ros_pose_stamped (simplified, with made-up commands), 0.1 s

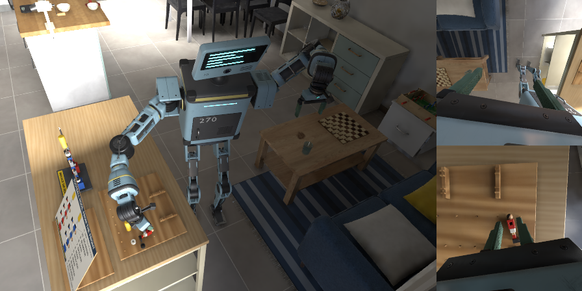R 512 -422 84, -17 34 -93, 89 45 0, 30. L 334 367 513, 0 0 -100, 0 -100 0, 110. Base. Camera 1307 -389 1403, -67 23 -71, 25 97 8
right_pose: {position: {x: 0.5120, y: -0.4218, z: 0.0844}, orientation: {x: -0.513, y: -0.836, z: -0.101, w: 0.163}}
right_gripper: {position: 0.0302}
left_pose: {position: {x: 0.3338, y: 0.3667, z: 0.5130}, orientation: {x: 1.000, y: 0.000, z: -0.001, w: 0.000}}
left_gripper: {position: 0.1100}
base: {forward: 0.0000, left: 0.0000, turn_left: 0.000}

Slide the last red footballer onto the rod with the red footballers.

right_pose: {position: {x: 0.5121, y: -0.4225, z: 0.0800}, orientation: {x: -0.514, y: -0.836, z: -0.101, w: 0.162}}
left_pose: {position: {x: 0.3337, y: 0.3666, z: 0.5130}, orientation: {x: 1.000, y: 0.000, z: -0.001, w: 0.000}}
base: {forward: 0.0001, left: 0.0000, turn_left: 0.000}
